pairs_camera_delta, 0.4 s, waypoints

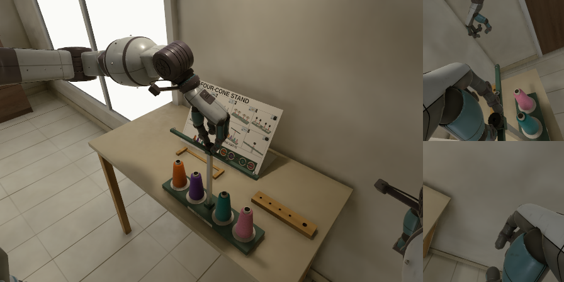R 450 226 610, -1 80 61, 79 -36 49, 20, tips 24 30 133, 25 87 135, 9 54 93. L -4 6 778, -1 79 62, -91 -26 31, 3, tips 9 -43 153, 36 -76 155, 9 -55 87. Base. Camera 789, 1 -79 -61

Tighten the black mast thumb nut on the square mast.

R: position x=+0 y=-1 z=+1 grip=+1 thumb thumb_x=+0 thumb_y=-1 thumb_z=+0 index index_x=+0 index_y=+0 index_z=+1 middle middle_x=+0 middle_y=+0 middle_z=-1 | L: position x=+0 y=+0 z=+0 rotation rx=+0.0 ry=-0.4 rz=-0.4 grip=-3 thumb thumb_x=-8 thumb_y=+0 thumb_z=+0 index index_x=+7 index_y=+1 index_z=-1 middle middle_x=+0 middle_y=+0 middle_z=+0 | base forward=+1 left=+0 turn_left=+0.0
